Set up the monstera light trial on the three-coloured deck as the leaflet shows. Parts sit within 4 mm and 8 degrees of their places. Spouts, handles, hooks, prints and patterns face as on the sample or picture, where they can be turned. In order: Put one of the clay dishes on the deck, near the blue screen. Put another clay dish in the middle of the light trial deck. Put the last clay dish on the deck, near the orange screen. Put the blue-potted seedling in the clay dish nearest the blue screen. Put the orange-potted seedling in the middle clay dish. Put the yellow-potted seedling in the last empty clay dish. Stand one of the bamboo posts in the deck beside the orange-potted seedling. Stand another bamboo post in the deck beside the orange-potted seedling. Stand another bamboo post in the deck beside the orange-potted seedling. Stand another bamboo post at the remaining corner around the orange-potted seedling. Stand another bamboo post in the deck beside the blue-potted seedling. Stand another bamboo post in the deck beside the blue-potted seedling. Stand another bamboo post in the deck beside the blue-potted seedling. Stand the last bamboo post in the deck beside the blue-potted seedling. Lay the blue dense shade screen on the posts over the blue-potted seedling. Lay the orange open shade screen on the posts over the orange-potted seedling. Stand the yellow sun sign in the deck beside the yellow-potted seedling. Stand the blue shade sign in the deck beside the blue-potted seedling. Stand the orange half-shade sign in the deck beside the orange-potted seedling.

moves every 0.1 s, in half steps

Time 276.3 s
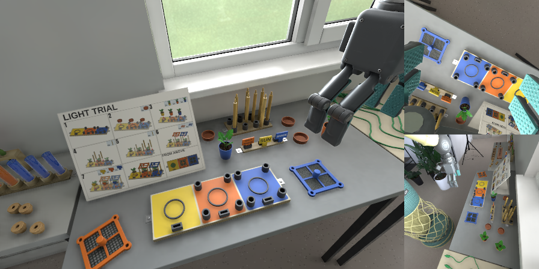C541 R552549308500600500409500459112e636416265

hold
B503500506
B510500520
R496502501 B519501537
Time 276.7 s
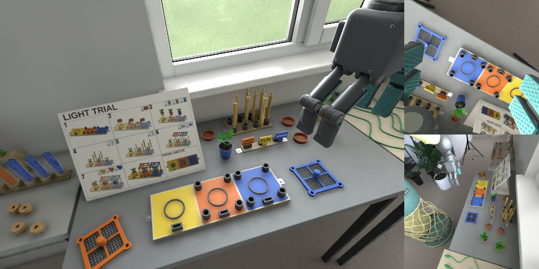C541 R546548307499600500411499455112e633416267

B526501551
B530502558
R499500498 B530502558
B526501549
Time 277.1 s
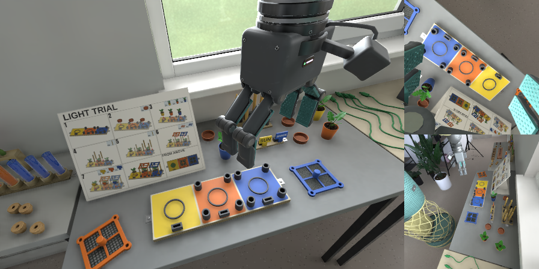C541 R517549302500600500420500441112e611416277

B518501535
B509500519
R504496499
hold
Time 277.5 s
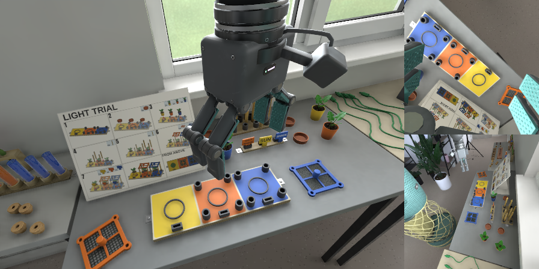C541 R510549300500600500422500437112e602416280

hold
hold
hold
hold
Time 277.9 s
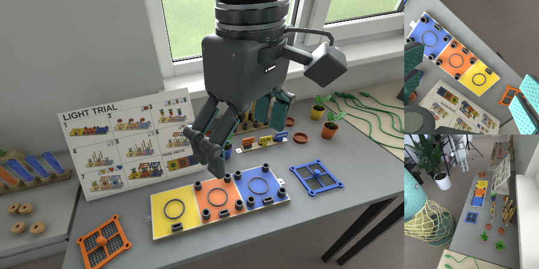C541 R510549300500600500422500437112e602416280

hold
R500500500
hold
R500500500500500500460
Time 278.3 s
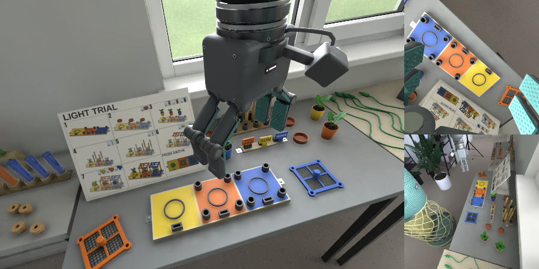C541 R510549300500600500422500437112e602416280

R508502509500500500460
R520506523500498500460
R538520542500496500500
R554536560500494500500
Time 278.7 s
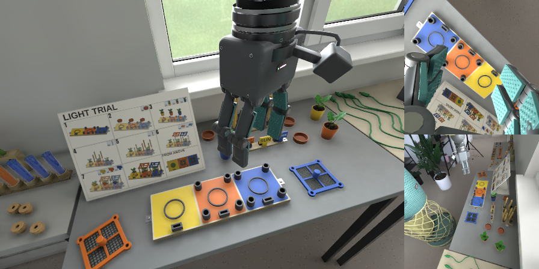C541 R516552307500600500424500435069e605417284

R562548569500494500500
R564552571500494500500
R561552570502494499500e525520556
R562554569502494499500e523522557
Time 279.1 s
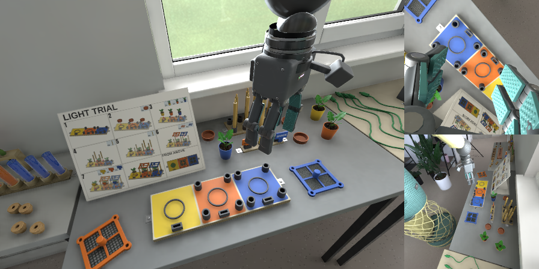C541 R528562320500600500427500432069e610420296

R561554567500494500500
R561554567500494500500
R561554567502494499500
R561552570502494499500
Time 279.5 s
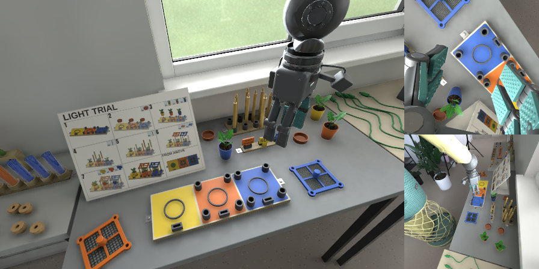C541 R543575337500600499430499428069e615426308

R561554570502494499500
R561554570502494499500e527534552
R562554569502494499500e531536554
R561554567502494499500
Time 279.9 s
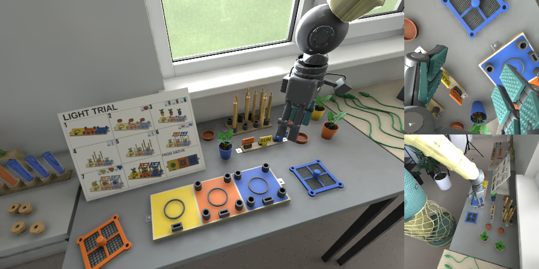C541 R554586351500600499433500426069e622434320

R560554566502494499500
R561554567502494499500
R560554568501494502500
R559556567501492502500
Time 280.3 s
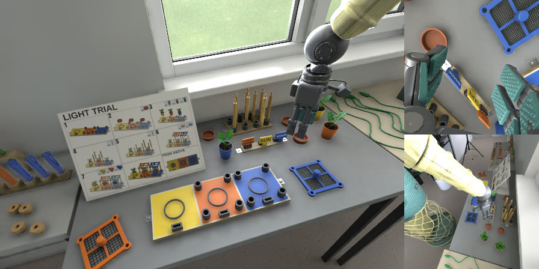C541 R568598366500600499437499422069e629443331

R557556565502494499500e534548547
R553554558502494499500
R539542544502496499500
R524528525
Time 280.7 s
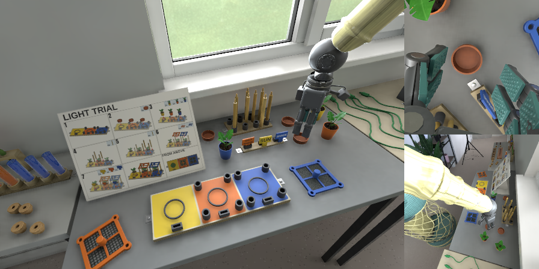C541 R579610380500600500440500420069e636453341

R508514509502498499500
hold
R500498500
hold
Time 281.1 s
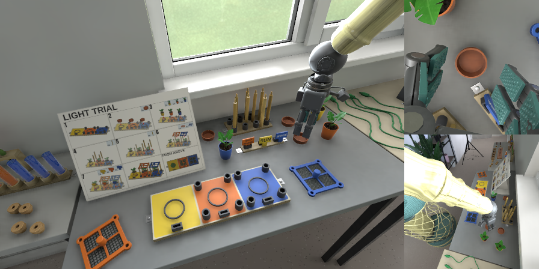C541 R580611380500600500441500419069e635454342

hold
R499508498
R499522498
R498536501
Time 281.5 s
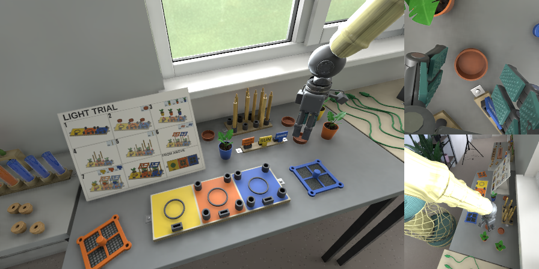C541 R580614380500600500441500419069e634455342

R498544501
R498538501
R500528500
R502514499
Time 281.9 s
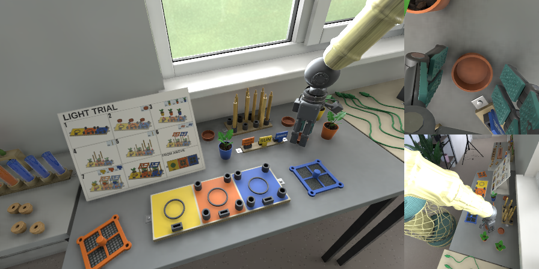C541 R580622381500600500441500419069e630461345

hold
hold
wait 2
R499498498500500500478
hold
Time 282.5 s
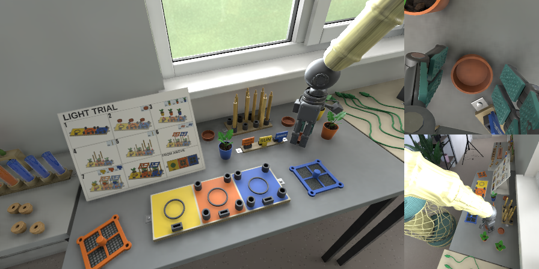C541 R580622381500600500441500419069e630461345

hold
R500500500
R499496498
R496480493500502500500
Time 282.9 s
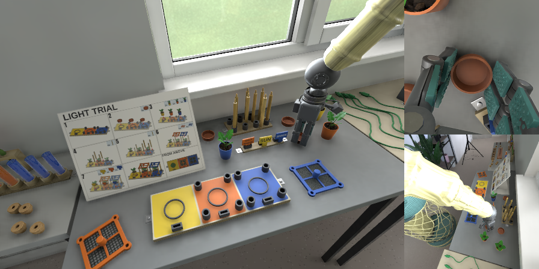C541 R580622380500600500441500419048e630461345

R486470476
R470468441500504500500
R455472414500506500500e448456458
R449480402500508500500e435458452
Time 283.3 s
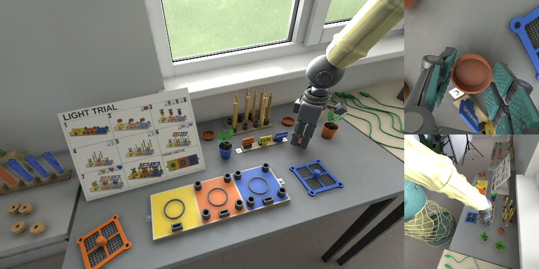C541 R576616372500600500439500421048e624453339

R448484403500508500500e428464449
R444486405500506500500e427468448
R435484409500506500500
R426482417498508501500
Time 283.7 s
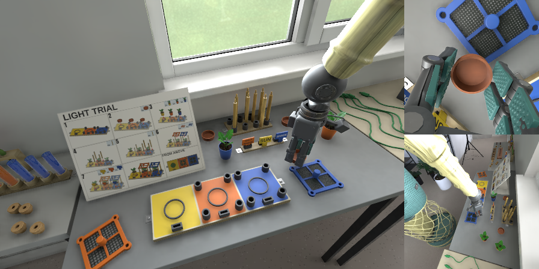C541 R562613349500600501434501425048e607445326

R417482425498508501500
R409482443499506498500
R403486459499506498500
R401498470498508501500
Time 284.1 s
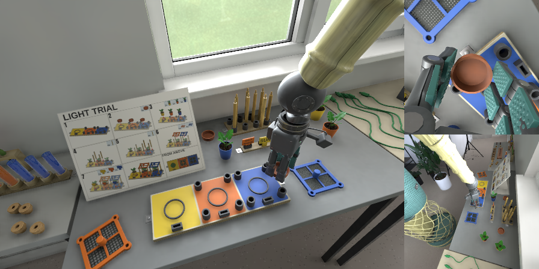C541 R543609335501600501430501428048e592443316

R419514479e452526493
R452526489499504503500e465528502
R482526495e479522504
R497514499e492512506
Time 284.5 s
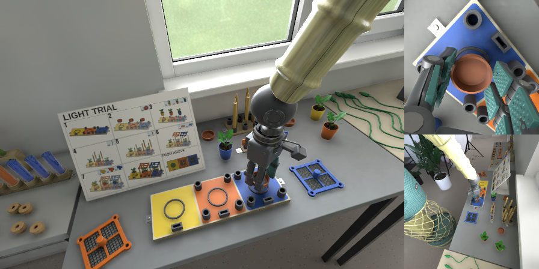C541 R531613332500600500428500431048e583449314

R500502500500500500500e499504503
R500500500
hold
R500504500
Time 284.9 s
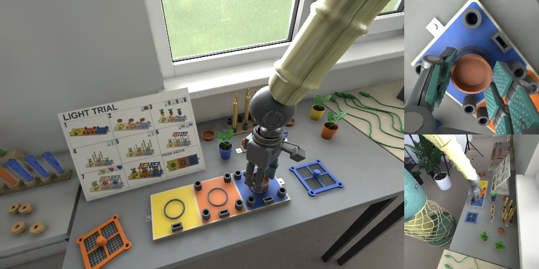C541 R531614332500600500428500431048e583449315

R500512500
R500518500
R500518500
R500512500
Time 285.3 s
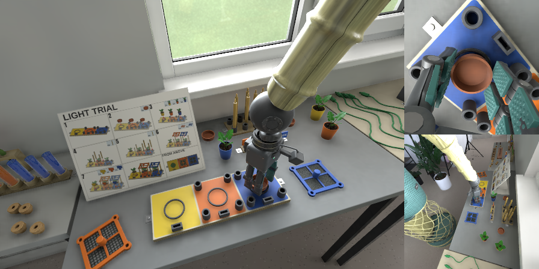C541 R531617332500600500428500431048e581452315

R500510500
R500508500
hold
hold
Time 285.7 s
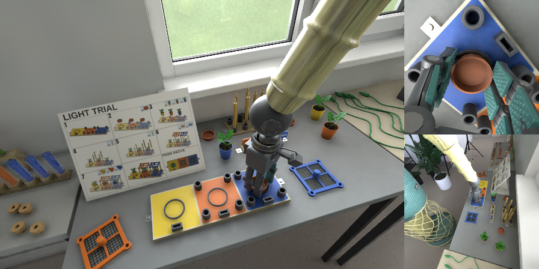C541 R531619332501600500428500431048e580453316

R500500500501500502521
hold
R500500500500500500500
hold
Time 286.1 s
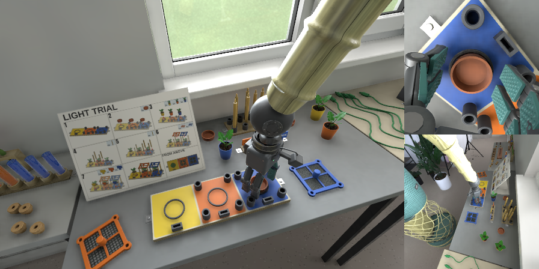C541 R531619332500600500428500431069e580453315

hold
R502486499
R504472502500502500500
R528464520500506500500
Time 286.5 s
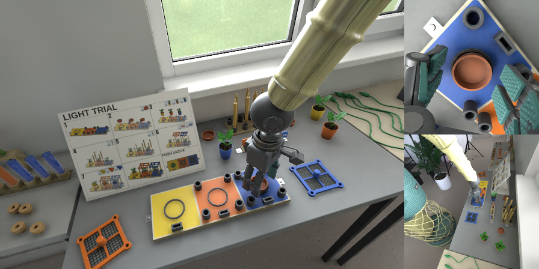C541 R531616332500600500427500431069e582451315

R558466541500512500500
R575474556500516500500
R580482562500516500500
R577486569499518498500e570492537
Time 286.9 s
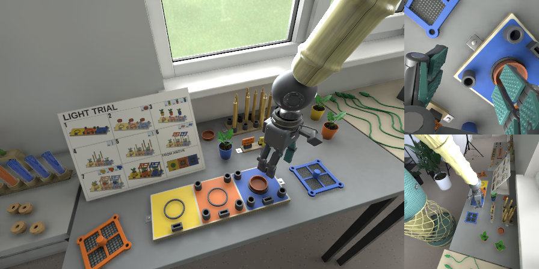C541 R546610343500600500421500439069e595445320

R570486576499518498500e570498540
R562488583500518500500e565502536
R555490586502516499500e559508535
R550490590502516499500e555512533
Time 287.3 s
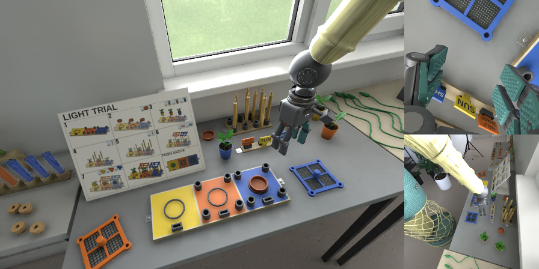C541 R559608361500600500413500450069e610446328

R545490593502516499500
R541490595500516500500
R538492597500518500500
R537494596502518499500
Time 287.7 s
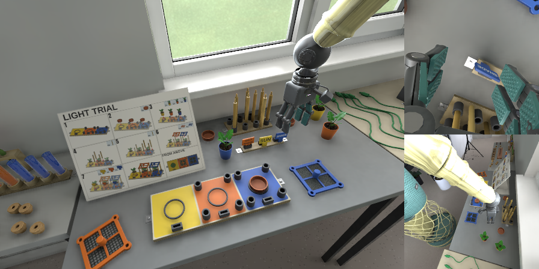C541 R569606382500600499408499462069e621450336

R534498595502516499500
R532508592502516499500e529538536
R531518583500516500500e521544536
R520526556500512500500e508536526
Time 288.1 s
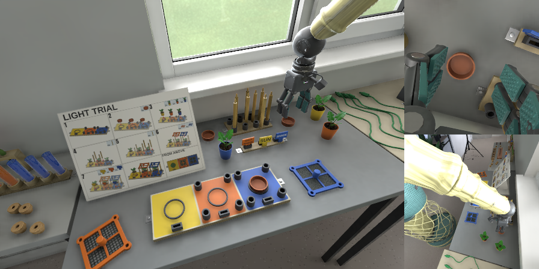C541 R575606400500600500404500472069e627458343

R509526528502506499500
R500516507
hold
hold
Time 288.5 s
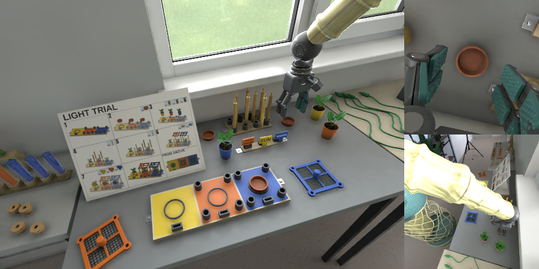C541 R577611406500600500403500476069e627462346

hold
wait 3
R499498498
hold
R499498498
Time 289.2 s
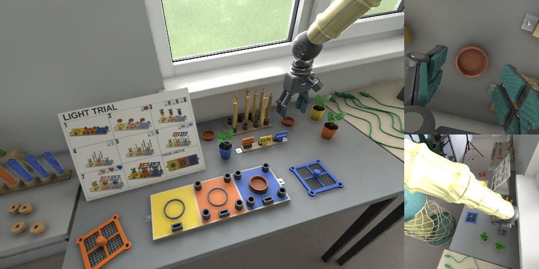C541 R577611406500600500403500476069e626462345

hold
hold
R499510498500502500500
R499524498
R500540500
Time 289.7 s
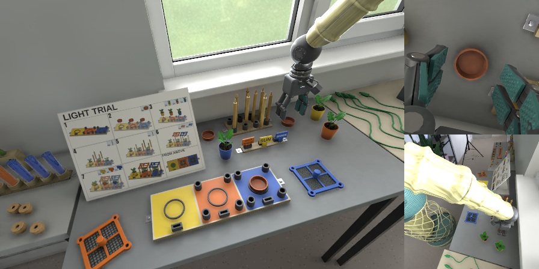C541 R577614406501600500403500477069e625463346

R500546500
R499538498
R501524497
R499510498
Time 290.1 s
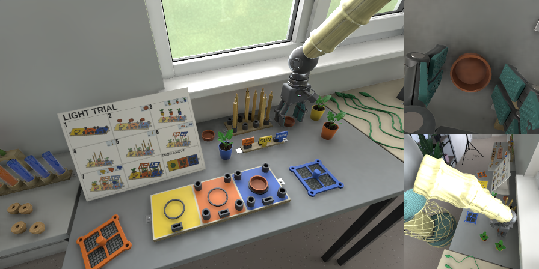C541 R577622406501600500403500477069e623469349

hold
R500500500
hold
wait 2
R499498498500500500478
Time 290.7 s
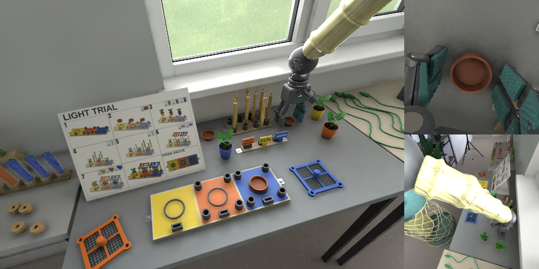C541 R577622406500600500403500477069e623469349

hold
hold
hold
R500490500
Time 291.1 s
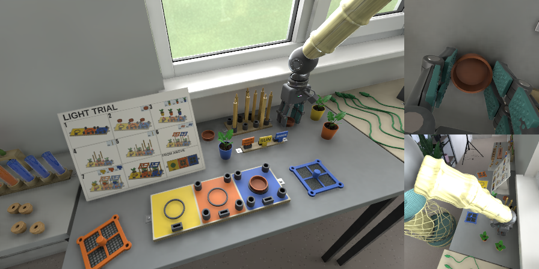C541 R577622406500600500403500477048e623469349

R499474498500500500497
R491450487
R481428467501500502496
R467428443500500500509e494436458
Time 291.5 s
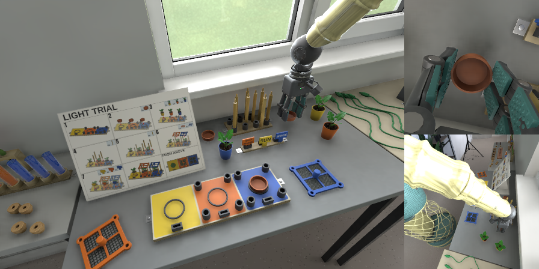C541 R574610401500600500403500477047e624461344

R453446421499500498490e476444456
R444472412
R442488409
R443496406
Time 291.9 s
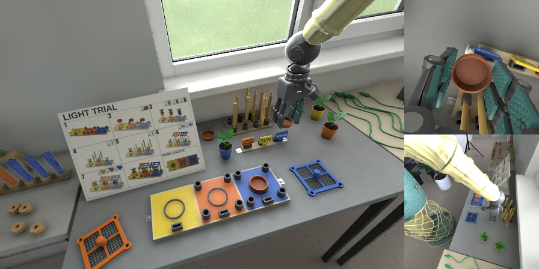C541 R564605384501600500403501477047e615451334

R442500404500500500510
R438502407
R433504410498500501490
R431504414498500501489e449492462
